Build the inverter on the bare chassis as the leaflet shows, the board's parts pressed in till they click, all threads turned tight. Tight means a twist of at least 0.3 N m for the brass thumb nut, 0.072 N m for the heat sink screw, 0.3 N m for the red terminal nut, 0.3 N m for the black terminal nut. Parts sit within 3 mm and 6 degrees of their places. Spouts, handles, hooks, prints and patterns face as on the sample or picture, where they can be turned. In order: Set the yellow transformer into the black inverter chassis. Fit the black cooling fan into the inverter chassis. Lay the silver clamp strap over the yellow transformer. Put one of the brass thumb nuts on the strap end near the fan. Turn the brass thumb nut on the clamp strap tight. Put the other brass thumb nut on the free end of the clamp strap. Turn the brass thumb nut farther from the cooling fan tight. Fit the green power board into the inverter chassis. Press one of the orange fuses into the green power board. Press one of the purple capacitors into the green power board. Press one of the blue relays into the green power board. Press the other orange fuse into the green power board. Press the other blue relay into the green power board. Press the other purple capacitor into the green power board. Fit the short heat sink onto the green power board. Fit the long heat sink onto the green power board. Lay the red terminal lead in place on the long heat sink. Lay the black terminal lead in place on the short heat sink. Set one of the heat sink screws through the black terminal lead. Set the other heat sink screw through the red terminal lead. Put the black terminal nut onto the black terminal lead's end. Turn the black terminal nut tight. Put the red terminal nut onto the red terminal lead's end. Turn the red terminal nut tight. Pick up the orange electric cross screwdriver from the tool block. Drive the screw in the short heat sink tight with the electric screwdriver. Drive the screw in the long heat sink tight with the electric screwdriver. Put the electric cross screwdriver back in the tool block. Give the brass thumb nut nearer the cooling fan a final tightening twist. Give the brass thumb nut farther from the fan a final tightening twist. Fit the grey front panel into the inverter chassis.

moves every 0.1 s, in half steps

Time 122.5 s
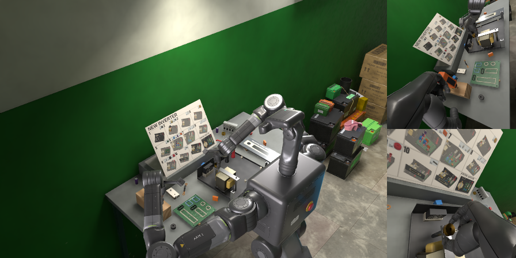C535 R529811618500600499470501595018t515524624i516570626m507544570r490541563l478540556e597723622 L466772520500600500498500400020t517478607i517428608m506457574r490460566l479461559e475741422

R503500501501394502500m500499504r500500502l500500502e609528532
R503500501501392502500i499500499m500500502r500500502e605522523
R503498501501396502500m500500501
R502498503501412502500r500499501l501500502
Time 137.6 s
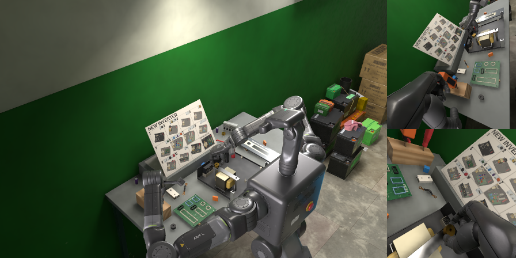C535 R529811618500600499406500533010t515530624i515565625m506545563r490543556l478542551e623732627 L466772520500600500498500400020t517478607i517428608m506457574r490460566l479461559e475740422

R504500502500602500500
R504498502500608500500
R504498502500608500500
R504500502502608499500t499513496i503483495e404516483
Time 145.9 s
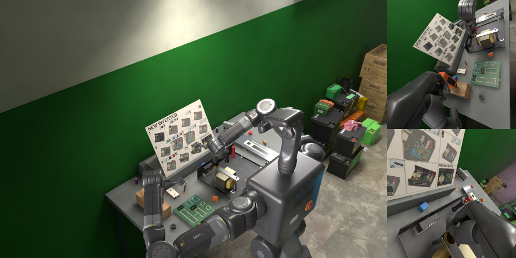C535 R528811622498600502527499596000t528560613i518548621m507545563r490543556l478542551e589729619 L466772520500600500498500400020t517478607i517428608m506457574r490460566l479461559e476740421

Rt493510493i506472478
hold
R502498499500500500500t494510494i506473479
Rt494509494i505475479
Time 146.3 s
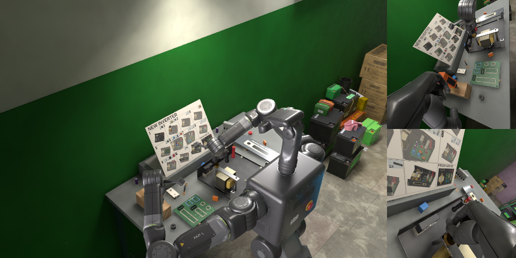C535 R528811622498600502528499596000t528560613i518545619m507545563r490543556l478542551e589729619 L466772521500600500498500400020t517478607i517428608m506457574r490460566l479461559e475740421

Rt494509495i504477481
Rt494508495i503479481
Rt494508496
R503498501500500500500t494507496i502480482
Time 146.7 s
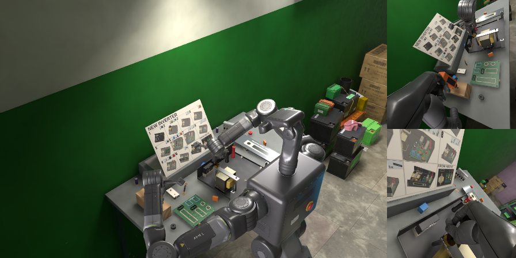C535 R528811622498600502528498596000t529560612i519544617m507545563r490543556l478542551e589729619 L466772520500600500498500400020t517478607i517428608m506457574r490460566l479461559e475740421

Rt494506497i502482484
Ri501483485
Rt494505498i501484486
R504498495t493502501i500488489m500501498r499501499l500500499
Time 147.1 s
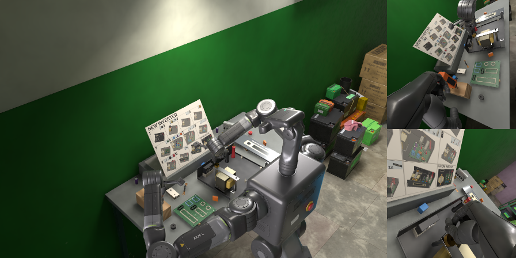C535 R528811622498600502528498596000t531560612i520543615m507545563r490543556l478542551e589729619 L466772520500600500498500400020t517478607i517428608m506457574r490460566l479461559e475740421

R508498483496498498500t488465517i493524507m500500499r499500500l500499500
R512496474t488466516i492526506m500498511r500497510l501497508
R512498478496498498500t489464512i493524505m499498513l501497509
Rt489479502i496510502
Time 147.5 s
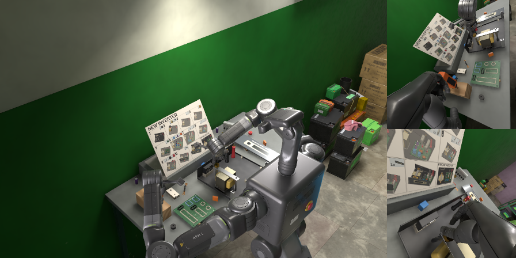C535 R528811620499600501527499596000t529543625i515568621m507543571r490540563l479539557e589729619 L466772521500600500498500400020t517478607i517428608m506457574r490460566l479461559e475740421

Rt485478501i497500502m500500502r500500502l500500502
Rt482477500i498497501m500501501r500500501l500500501
R507498486t482476500
R509490485t482478501
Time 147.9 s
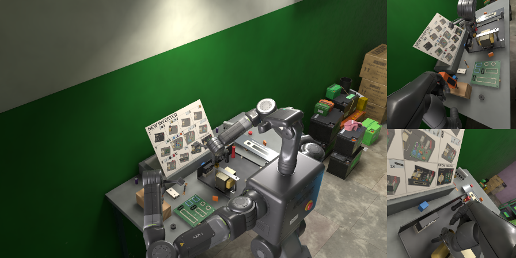C535 R528810620499600501528500596004t526537621i515569623m506543574r490540566l478539560e589728619 L466772521500600500498500400020t517478607i517428608m506457574r490460566l479461559e475740421

R510484486t481478502i498499500m500500501
R508480495499500498500t481487500
R502474503499500498500t499503501
R500476504t506509502
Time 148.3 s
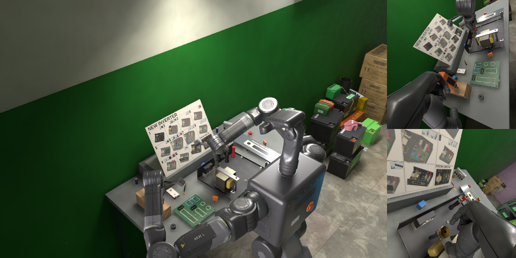C535 R529806618500600500527500596023t506519623i515570624m506543574r490540566l478539560e590727619 L467772520500600500498500400020t517478607i517428608m506457574r490460566l479461559e475740421

R499478503t509509502
Rt505506501
hold
Rt501502500
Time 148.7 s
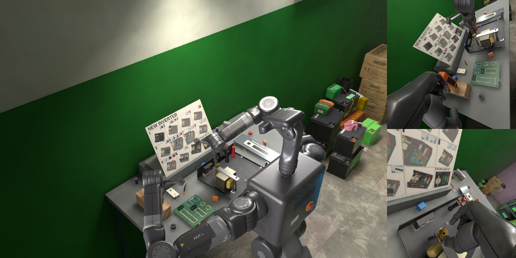C535 R529803619500600500527500596013t514528625i515570624m506543574r490540566l478539560e590725619 L466772520500600500498500400020t517478607i517428608m506457574r490460566l479461559e475740422

hold
hold
R503498501
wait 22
Rt500493499i498506499
R503496498
R503496498501502502500t500494500
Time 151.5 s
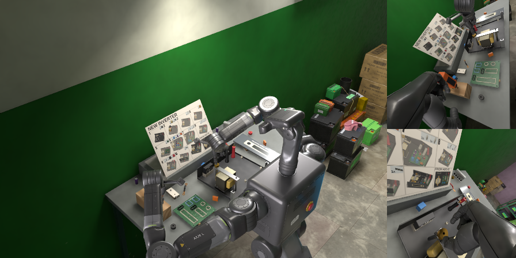C535 R529803619500600500527500596017t515526624i514572623m506543574r490540566l478539560e590725619 L466772520500600500498500400020t517478607i517428608m506457574r490460566l479461559e475740422

hold
R503498501i499499500
Ri499498501
Ri500498501
Ri500498501
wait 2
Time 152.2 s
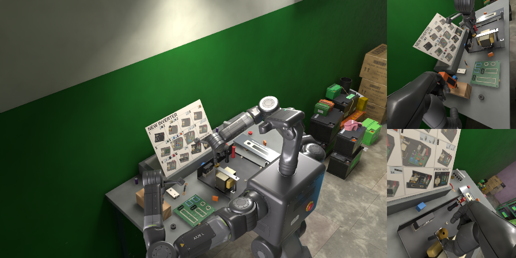C535 R529803618500600500528500596022t515522625i514574624m506543574r490540566l478539560e590725619 L466772520500600500498500400020t517478607i517428608m506457574r490460566l479461559e475740422

R503506501
R504514500
R503518498
R502516499e493500497
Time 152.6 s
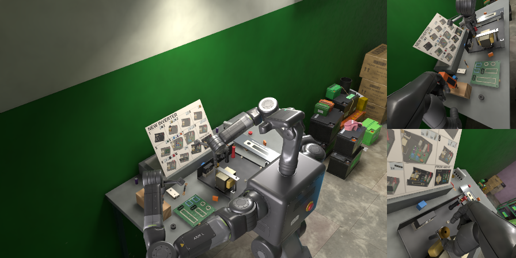C535 R529806618500600500528500596022t515522625i514574624m506543574r490540566l478539560e590727619 L466772520500600500498500400020t517478607i517428608m506457574r490460566l479461559e475740422

R503508501e496496498
hold
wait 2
R503500501
R503504501
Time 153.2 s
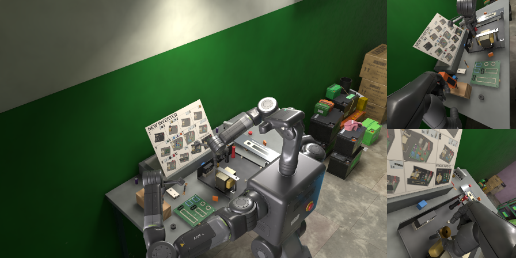C535 R529807618500600500528500596022t515522625i514574624m506543574r490540566l478539560e589726619 L466772520500600500498500400020t517478607i517428608m506457574r490460566l479461559e475740422

R502508499
R502508499
R503508501
R503508501
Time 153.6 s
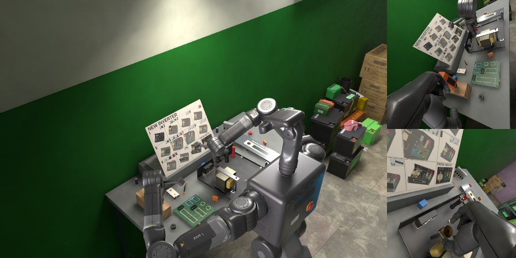C535 R529809618500600500528500596022t515522625i514574624m506543574r490540566l478539560e589728619 L466772520500600500498500400020t517478607i517428608m506457574r490460566l479461559e475740422

R503508501
R503506501
R502504499
R502502499
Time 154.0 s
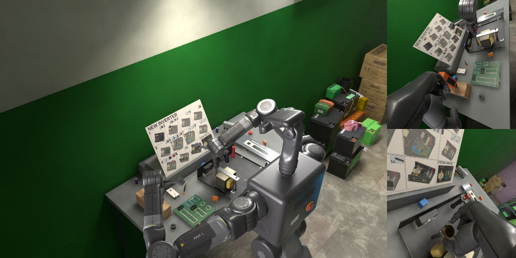C535 R529811618500600500528500596022t515522625i514574624m506543574r490540566l478539560e588729619 L466772520500600500498500400020t517478607i517428608m506457574r490460566l479461559e475740422

hold
hold
R503498501500498500500t500502500i500502500
R504498502500496500500i500499500
R504498502500488500500
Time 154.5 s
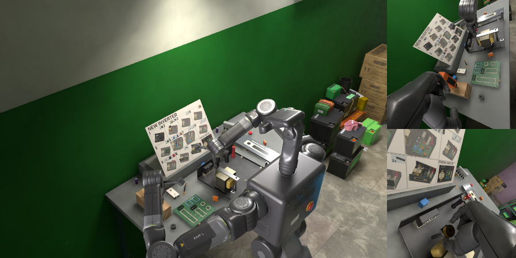C535 R529811618500600500526500596021t515523625i514575624m506543574r490540566l478539560e588729619 L466772520500600500498500400020t517478607i517428608m506457574r490460566l479461559e475740422

R504498502500476500500
R503498501498448501500
R503498501498422501500e554480518
R504498500501410502500
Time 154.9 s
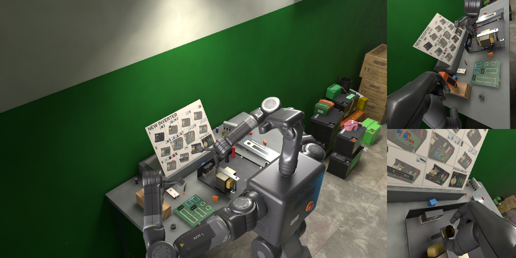C535 R529811619500600499490501599020t515524625i514574624m506543574r490540566l478539560e596726622 L466772520500600500498500400020t517478607i517428608m506457574r490460566l479461559e475740422

R503496501501410502500
R503498501498426501500e571508518
R503498501498446501500t500501500i500504500
R502498499501470502500t501510498i501495499m500500499r500500499l501500499
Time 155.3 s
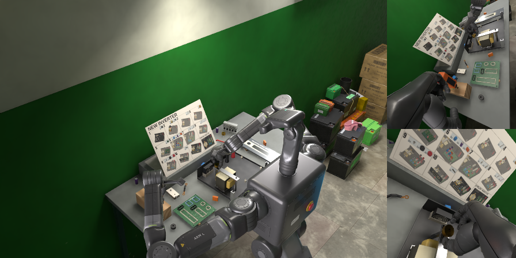C535 R529811619500600499443501582020t515524625i514574624m506543574r490540566l478539560e610726625 L466772520500600500498500400020t517478607i517428608m506457574r490460566l479461559e475740422

Rt500500499i499502500m500501500r500500501l501500500
Rt500498500i500499500r500500501
Ri499500500m500500501
hold
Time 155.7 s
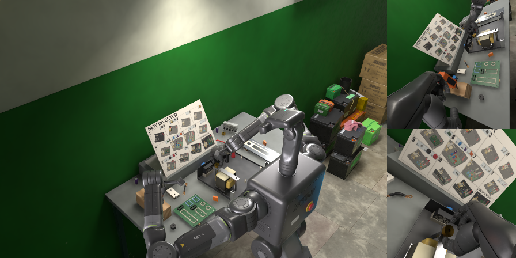C535 R529811619500600500436499577020t515524624i514574624m506544574r490540567l479539560e611726626 L466772520500600500498500400020t517478607i517428608m506457574r490460566l479461559e475740422

Ri500499500
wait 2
Rt500503499i500501500r500500499
Rt502518495i502486497m500500498r500500498l500501498
Rt503533488i504472490m500500497r500500497l500500497
Rt505541481i506464484m500500497r500500497
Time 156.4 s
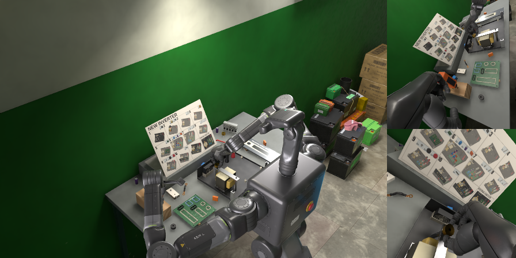C535 R529811618500600500436500577010t516530623i515565622m506543573r490540565l479539558e611726626 L466772520500600500498500400020t517478607i517428608m506457574r490460566l479461559e475740422

R499498503500500500500t503533486i504475490m500500497r500500497l501500497
Rt502526490i503480494m500500497r500500497
Rt501518494i502488497m500500497r500500497l501501498
R498498504t500510498i501495500m500500497r500500497l500500498
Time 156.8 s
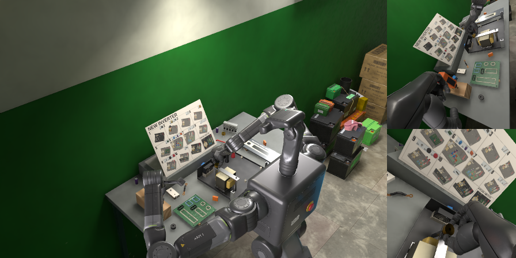C535 R529811618500600500436500577009t516530623i515565623m507543569r490540561l479539555e611726626 L466772520500600500498500400020t517478607i517428608m506457574r490460566l479461559e475740422

Rt499504499i500501501m500500497l500500498
Rt499503499i500502501m500500497r500501497l500500498
Rt500506498i501499500m500501498r500501498l500501499
Rt502520493i503485495r499502500
Rt504535485i505470488r499501500l500501500
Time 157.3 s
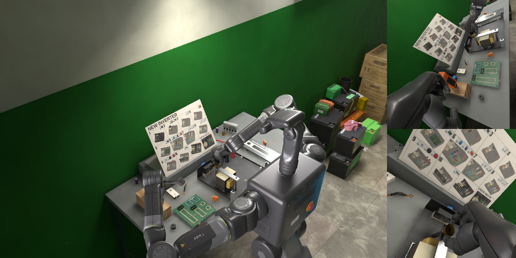C535 R529811618500600500436500577011t515529623i516565624m507544565r490541558l479540553e611726626 L466772520500600500498500400020t517478607i517428608m506457574r490460566l479461559e475740422

Rt506542479i506465483m500500499r500501499l500501499
Rt505541479i506466483r500501498
Rt505543477i507464481m500501498
hold
Rr500501499l500501499
hold
R500498504500504500500
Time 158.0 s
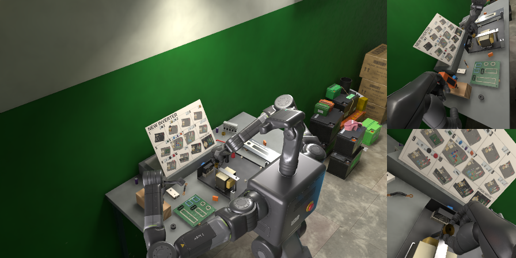C535 R529811618500600500437500577009t516531623i516564624m507545563r490543556l478542551e611726626 L466772520500600500498500400020t517478607i517428608m506457574r490460566l479461559e475740422

R500498504500524500500
R498498504500546500500
R499498506501556502500
R500498504501556502500
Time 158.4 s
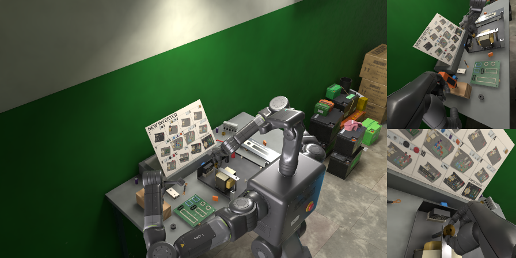C535 R529811618500600499460501592008t511531623i517564624m507545563r490543556l478542551e604728625 L466772520500600500498500400020t517478607i517428608m506457574r490460566l479461559e475740422

R503498505502536499500
Rt514542478 L504498502
hold
hold
